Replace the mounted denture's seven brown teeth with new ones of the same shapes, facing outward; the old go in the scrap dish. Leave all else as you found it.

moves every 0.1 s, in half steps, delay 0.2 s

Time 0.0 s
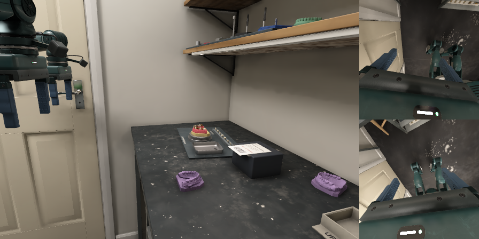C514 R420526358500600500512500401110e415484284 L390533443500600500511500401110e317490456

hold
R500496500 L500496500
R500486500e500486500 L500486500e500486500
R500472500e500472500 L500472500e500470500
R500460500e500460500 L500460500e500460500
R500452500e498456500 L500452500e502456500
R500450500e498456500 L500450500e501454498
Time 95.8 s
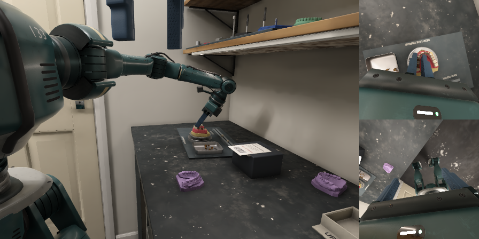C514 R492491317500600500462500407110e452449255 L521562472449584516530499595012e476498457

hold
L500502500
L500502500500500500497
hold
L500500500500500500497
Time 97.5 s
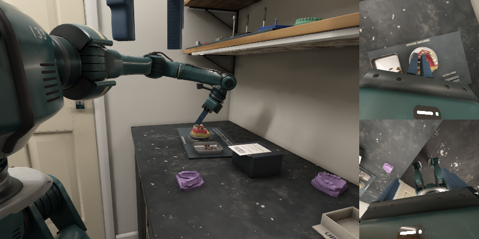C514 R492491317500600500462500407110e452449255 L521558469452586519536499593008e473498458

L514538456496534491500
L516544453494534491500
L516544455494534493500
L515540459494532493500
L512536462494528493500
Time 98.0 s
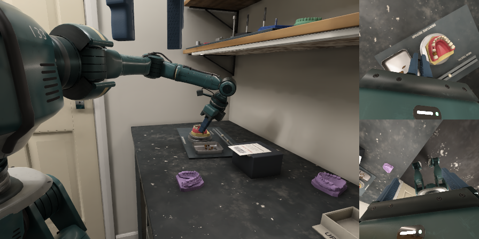C514 R492491317500600500462500407110e452449255 L525566457465589528562499578008e473498458

L510528473495520495500
L506518482497512497500
L504508491498506499500
hold
L500500500
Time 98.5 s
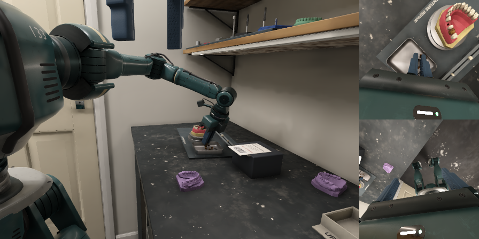C514 R492491317500600500462500407110e452449255 L528574450475592531577499564008e475499458

hold
L500500500500500500504
hold
hold
hold
L500500502
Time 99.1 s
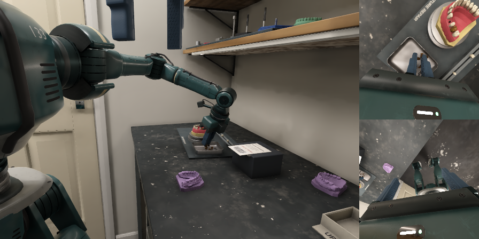C514 R492491317500600500462500407110e452449255 L528574449475592531577499564012e475499458

L510496506502506501500
L522492513503514503500
L539488524505524505500
L553488531507534504500
L562490537509540504500
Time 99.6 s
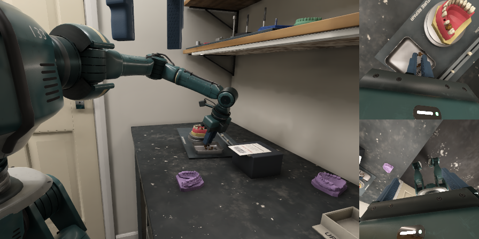C514 R492491317500600500462500407110e452449255 L531573452476591534581500558012e478499456

L565494540511542504500
L564498536511542504500
L557500534511538504500e527498483
L543502527509528502500e520494487
L529502518506520501500
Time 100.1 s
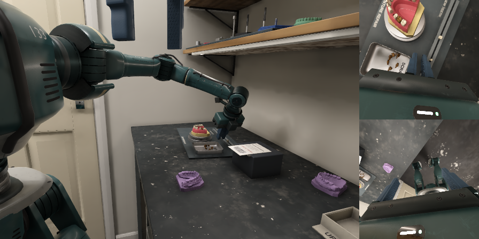C514 R492491317500600500462500407110e452449255 L548571461488586549597499525012e486499451

L514502507504510499500
hold
L500500500
hold
hold
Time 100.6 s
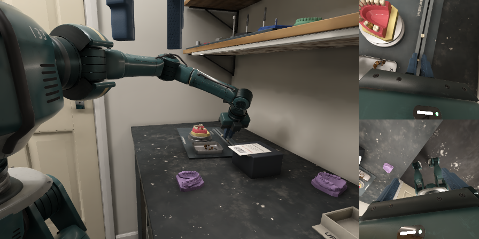C514 R492491317500600500462500407110e451449255 L554572464494584554599499513012e487499450

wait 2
L500502500
L500504500
L500506500
L500508500
L500510500
L500510500
L502506500
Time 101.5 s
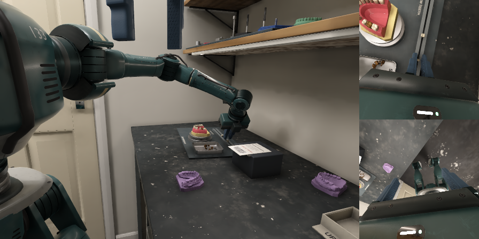C514 R492491317500600500462500407110e452449255 L553573464494584554599499513012e488500449

L502504500
hold
hold
L500500500500500500497
hold
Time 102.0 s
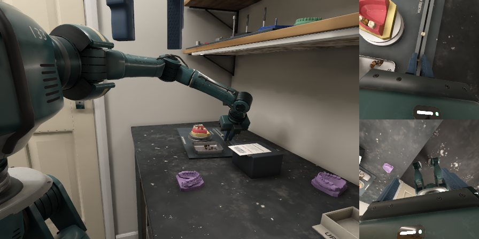C514 R492491317500600500462500407110e452449255 L554574464494584554599499513012e488500449

hold
hold
hold
L500500500500500500497
hold
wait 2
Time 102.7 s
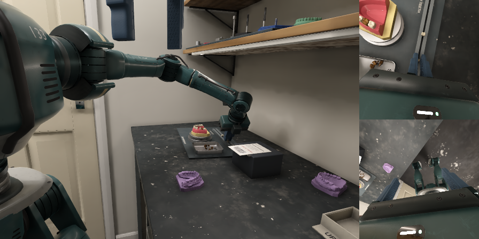C514 R492491317500600500462500407110e452449255 L554574464494584554599499513008e488500449

hold
L500494500
L500488500
L498480500
L494472501500496500500
L484466504500486500500
L477462506500476500500
L465460508500464500500
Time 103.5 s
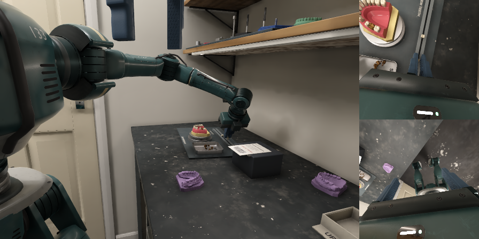C514 R492491317500600500462500407110e452449255 L553569464493584553599499515008e486499451

L455460509500456500500
L447464511500448500500
L443468512500444500500
L442474514500442502500
L441482512500440502500
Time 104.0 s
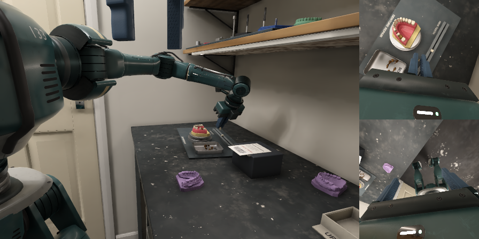C514 R492491317500600500462500407110e452449255 L541559467473584546585498552008e482498453

L443492512500442502500
L447498511500446500500
L453504511500454500500
L463510509500462500500
L475514506500472500500
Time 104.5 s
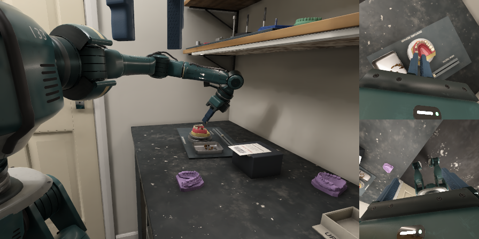C514 R492491317500600500462500407110e452449255 L526556471453584526547499588008e477498457

L484518502500482500500
L492518502
L496514501
L500508500
hold
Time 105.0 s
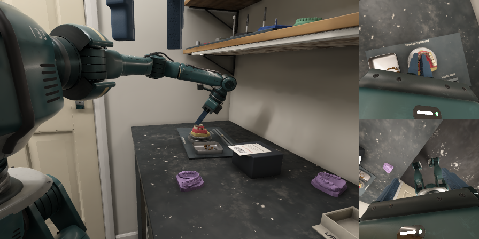C514 R492491317500600500462500407110e452449255 L521560472449584516530499596008e475498457

hold
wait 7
L500502500
L500504500
L500506500
L500508500
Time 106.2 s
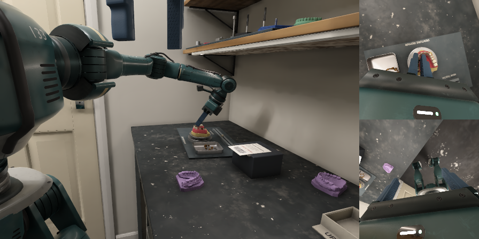C514 R492491317500600500462500407110e452449255 L521561472449584517530499595008e475498457

L500510500
L500508500
L500506500
L500506500
hold
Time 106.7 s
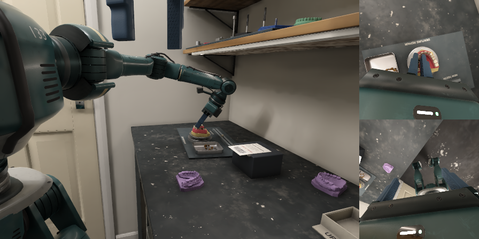C514 R492491317500600500462500407110e452449255 L521563472449584516530499595008e476498457

L500502500
hold
hold
L500500500500500500506
hold
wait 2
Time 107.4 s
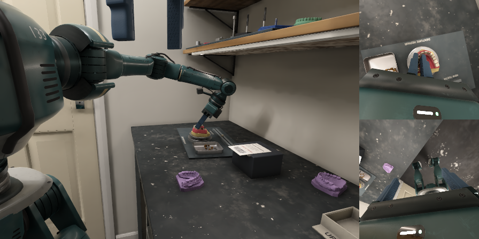C514 R492491317500600500462500407110e452449255 L521564472449584516530499595012e476499457

L500498500
L500494500
L500490500500498500500
L502486500500496498500
L508488498499490496500
L513494495499482494500
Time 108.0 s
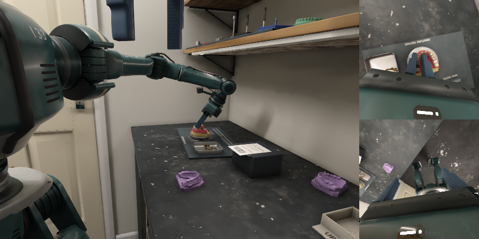C514 R492491317500600500462500407110e452449255 L521562472449585516529499596014e475498457

L515498494498480492500
L516500496498482492500
L510500498499486494500
hold
hold
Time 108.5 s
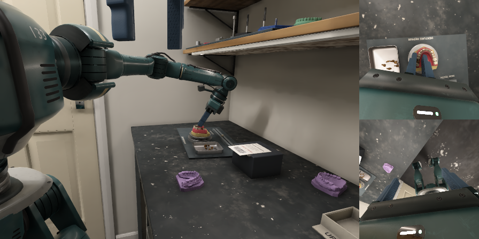C514 R492491317500600500462500407110e452449255 L524561471452588507514500599014e477498456

L500500500
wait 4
L500502500
L500504500
L500508500
L502510500
L500510500
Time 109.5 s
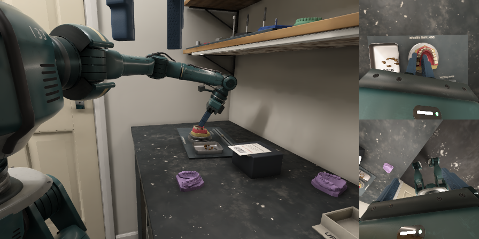C514 R492491317500600500462500407110e452449255 L524561471453588506513500599014e477498456

L500508500
L500508500
L500506500
hold
hold
